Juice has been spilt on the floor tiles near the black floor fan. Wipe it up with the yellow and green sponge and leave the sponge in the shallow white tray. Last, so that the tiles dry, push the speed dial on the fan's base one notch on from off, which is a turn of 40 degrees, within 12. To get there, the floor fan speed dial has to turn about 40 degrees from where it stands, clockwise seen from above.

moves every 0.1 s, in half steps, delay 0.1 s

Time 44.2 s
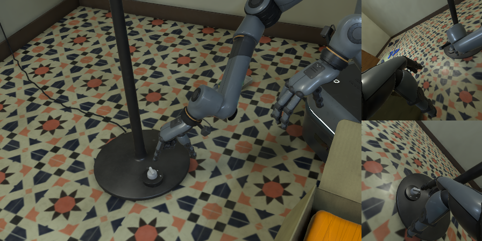C540 R483726483501600500400501501071t517487622i529605624m506544575r487540567e557643551 L563661449500600500594500534096t517513622i529394623m506393625r482393621e644675432

hold
hold
hold
hold
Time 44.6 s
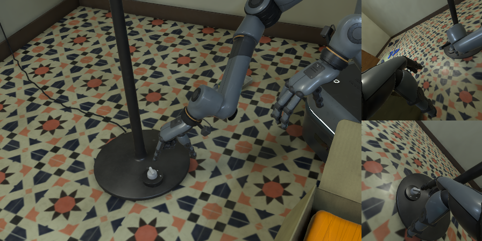C540 R483726483501600500400501501071t517487622i529605624m506544575r487540567e557643551 L563661449500600500594500534096t517513622i529394623m506393625r482393621e644675432

hold
hold
hold
hold
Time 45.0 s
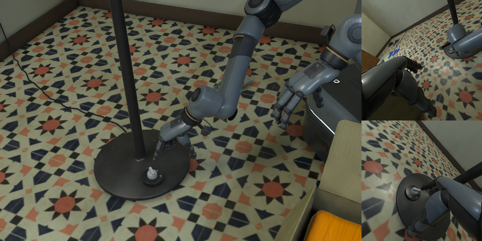C540 R483726483501600500400501501071t517487622i529605624m506544575r487540567e557643551 L563661449500600500594500534096t517513622i529394623m506393625r482393621e644675432

hold
hold
hold
R500516498500498502500
